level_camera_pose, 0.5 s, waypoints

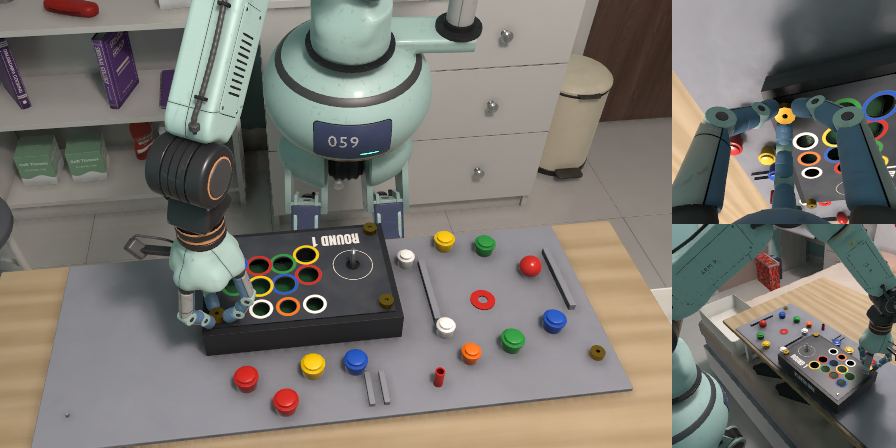R -158 721 563, -1 100 0, 59 1 81, 15, tips 0 -14 146, 14 9 145, -14 8 145. Base. Camera 1583, 0 70 71, 100 -1 0
R460680391499600500559501581015t500500500i500500500m500500500 B500500500

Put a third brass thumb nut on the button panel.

R460681391499600499594501534000t500511494i488492493m513493493
